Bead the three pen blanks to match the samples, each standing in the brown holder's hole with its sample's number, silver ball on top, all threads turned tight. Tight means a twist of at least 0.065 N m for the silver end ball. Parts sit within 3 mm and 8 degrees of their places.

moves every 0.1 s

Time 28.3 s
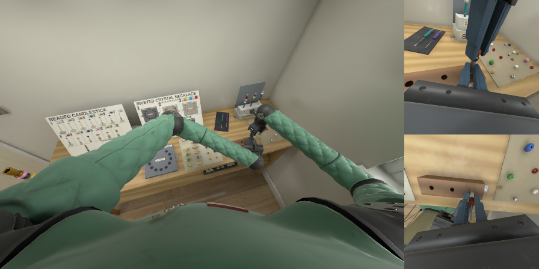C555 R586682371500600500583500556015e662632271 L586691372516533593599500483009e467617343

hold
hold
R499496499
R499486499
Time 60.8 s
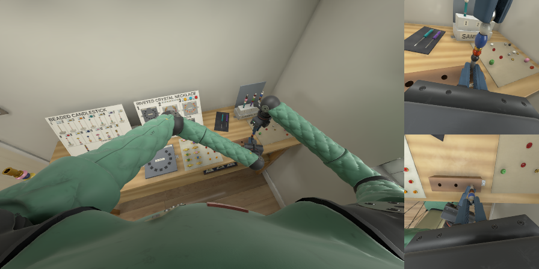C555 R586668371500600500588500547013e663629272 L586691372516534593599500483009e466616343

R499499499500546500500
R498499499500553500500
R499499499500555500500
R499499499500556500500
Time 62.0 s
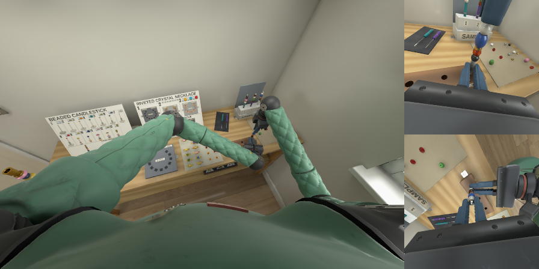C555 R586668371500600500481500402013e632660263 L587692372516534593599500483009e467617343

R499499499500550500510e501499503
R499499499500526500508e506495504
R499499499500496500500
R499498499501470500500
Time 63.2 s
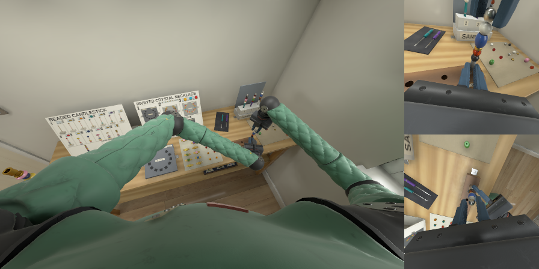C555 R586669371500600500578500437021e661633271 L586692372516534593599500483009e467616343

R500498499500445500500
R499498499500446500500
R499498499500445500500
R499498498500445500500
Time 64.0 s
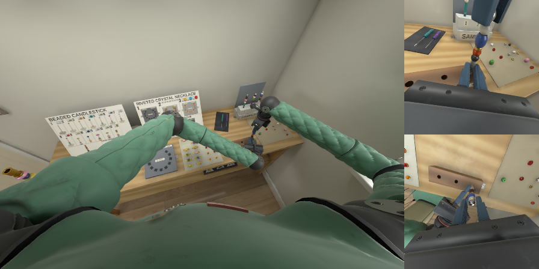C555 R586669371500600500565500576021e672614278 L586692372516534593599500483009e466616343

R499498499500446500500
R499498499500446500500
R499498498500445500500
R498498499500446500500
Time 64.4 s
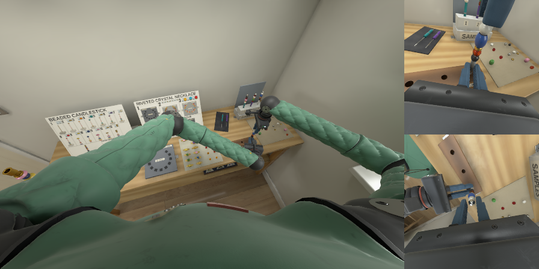C555 R586669370500600500493500600021e674607281 L586692371516534593599500483009e466616342

R499498499500446500500
R500498499500447500500
R499498499500445500500
R498498499500445500500
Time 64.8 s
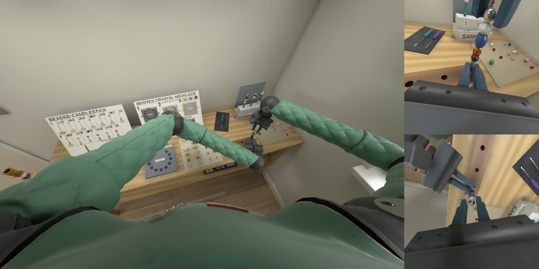C555 R586669371500600500426500567021e676602283 L586692371516534593599500483009e466616342

R499498499501453500488
R499498499501490500500
R499499498500530500500
R499499498500552500500
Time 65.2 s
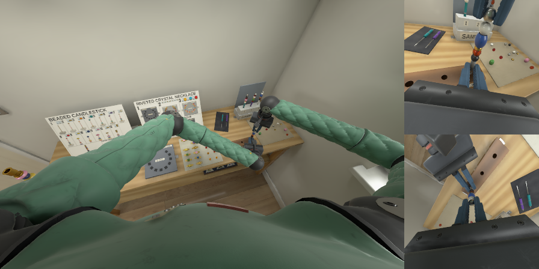C555 R586668370500600500415500552013e676601284 L586692371516534593599500483009e466616342

R499499499500555500500
R499499499500556500500
R499499499500556500500
R499499499500555500500
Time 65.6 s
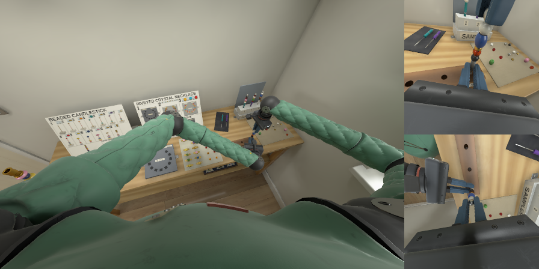C555 R586669371500600500466500594013e675606282 L586692371516534593599500483009e466616342

R499499499500557500500
R499499498499556500500
R499499498500557500500
R499499499500556500500
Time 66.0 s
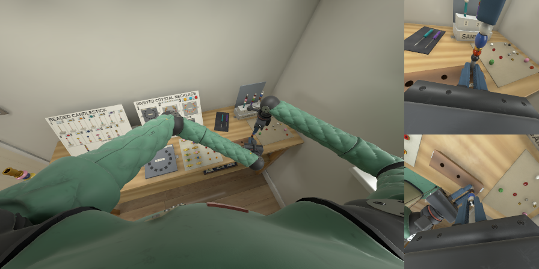C555 R586669370500600500553500585013e672612279 L586692371516533593599500483009e466616342

R499499499500555500500
R499499499500556500500
R499499499500556500500
R499499499500557500500
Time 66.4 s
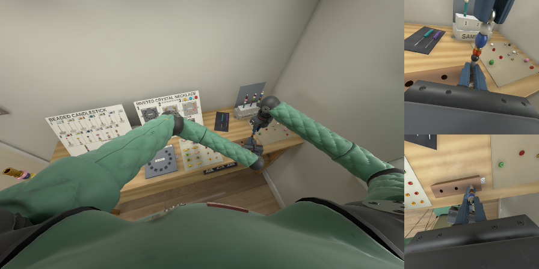C555 R586669371500600500598500522013e669620276 L586692372516534593599500483009e466617342

R499499499500555500500
R499499498500557500500
R499498498500555500500
R498499499500557500500
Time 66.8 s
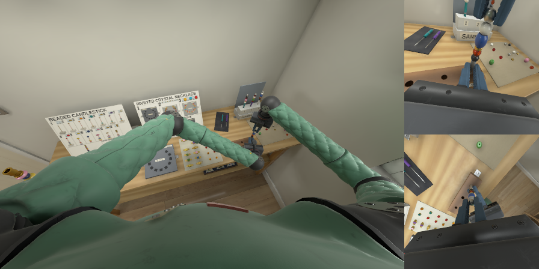C555 R586669370500600500584500446013e663630272 L586692371516533593599500483009e466617342

R498499499500555500500
R499499499500555500500
R499499499500556500500
R499499499500557500500
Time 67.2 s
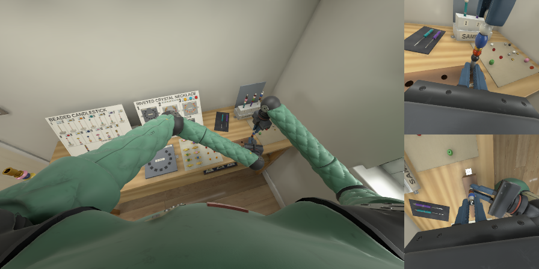C555 R586669371499600500521500402013e652643267 L586692372516534593599500483009e467617343

R498498499500555499500
R498499499500557499500
R498499499500553500500e459531496
R499499499500533500500
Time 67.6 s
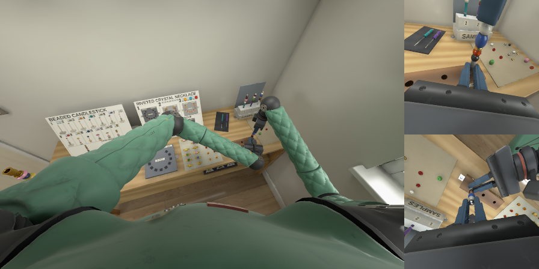C555 R586669371500600500446500416013e636657263 L586691372516534593599500483009e467617343

R499499499500513500500
hold
hold
R499499499500492499510
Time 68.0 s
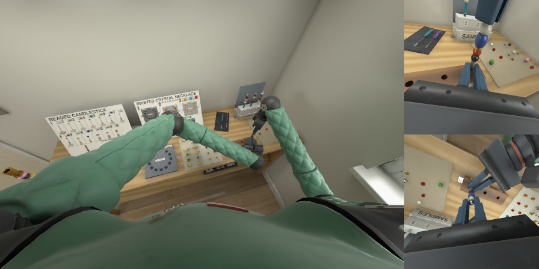C555 R586668371499600500437500423013e634658263 L586691372516534593599500483009e467616343

R499499499500482499508
R499499500500466500500
R499498500500453500500
R499497499500447500500e539465513
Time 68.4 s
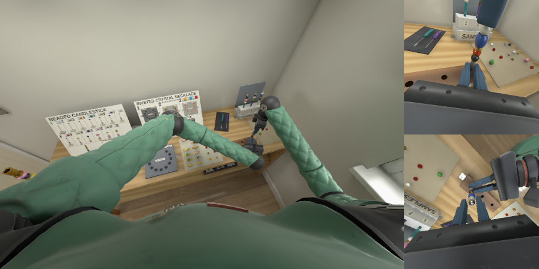C555 R586669371500600500474500404021e643651265 L586691372516534593599500483009e467616343

R499497498500445500500
R499497499500444501500
R498498499500445501500
R499498499500445501500
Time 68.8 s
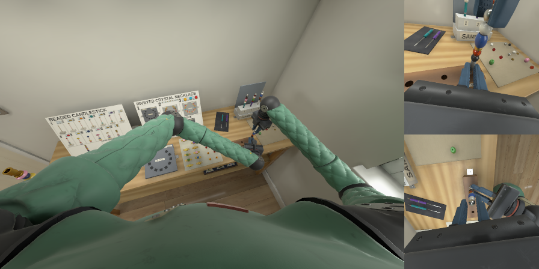C555 R586669371500600500550500413021e657638269 L586692372516534593599500483009e467616343

R499498499500447500500
R499498499500446500500
R499498499500446500500
R499498499500446501500
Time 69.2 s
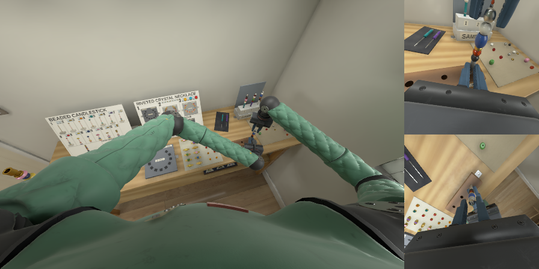C555 R586669371501600500596500472021e665626274 L586692372516534593599500483009e466616343

R499498499500446501500
R499498499500446500500
R499498499500446500500
R499498499500446500500
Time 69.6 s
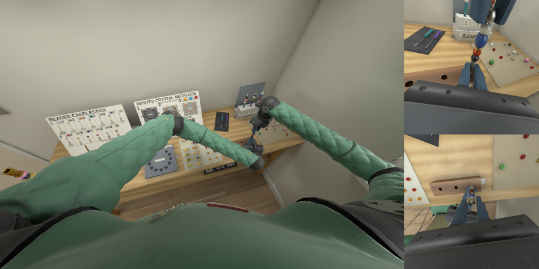C555 R586669371500600500588500547021e670617277 L586692372516534593599500483009e466616343

R499498499500446500500
R499498499500445500500
R499498499500446500500
R499498499500445500500
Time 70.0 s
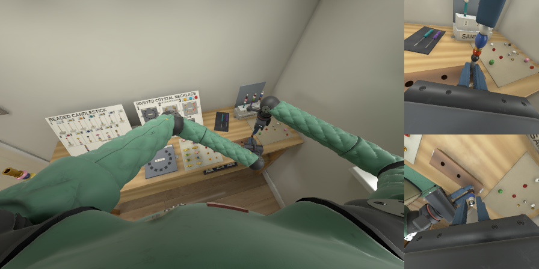C555 R586669371500600500541500591021e673610280 L586692372516534593599500483009e466616343

R499498498500445500500
R498498498500445500500
R499498499500447500500
R499498499500445500500
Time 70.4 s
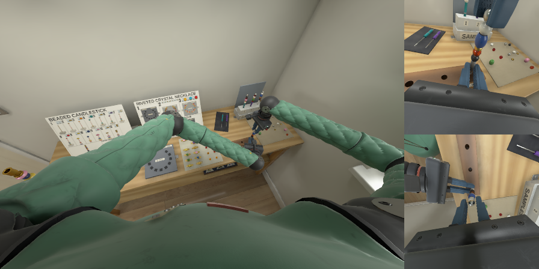C555 R586669370500600500456500590021e675604283 L586692371516534593599500483009e466616343

R499498499500446500500
R499498499500446500500
R499498499500452500488
R499498499501490500500
